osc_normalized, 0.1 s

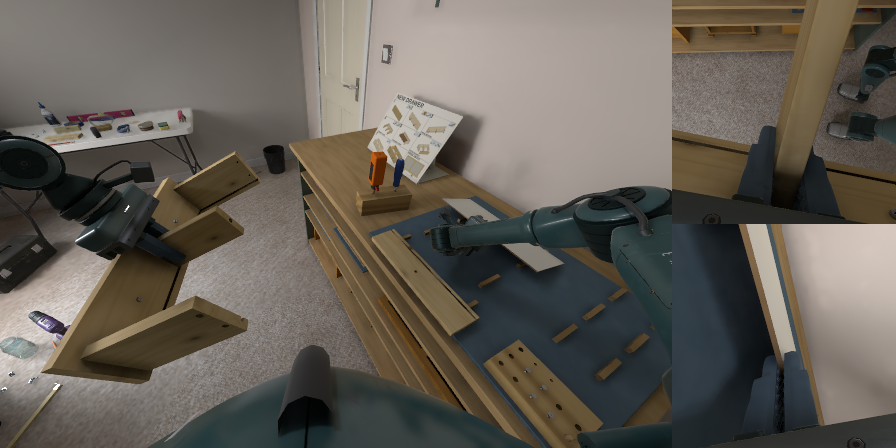R 553 -502 72, 29 -91 -31, 10 -29 95, 3. L 417 258 230, 7 -44 -90, -99 -10 -3, 14. Base. Head -5 42. Camera 113 -7 551, 74 -7 -67, -9 -100 0

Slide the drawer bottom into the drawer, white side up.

[-0.004, 0.001, 0.089, -0.022, -0.007, 0.003, 0.99, 0.000, 0.000, 0.000, 0.000, 0.000, 0.000, 0.99, 0.000, 0.000, 0.000, 0.000, 0.000]
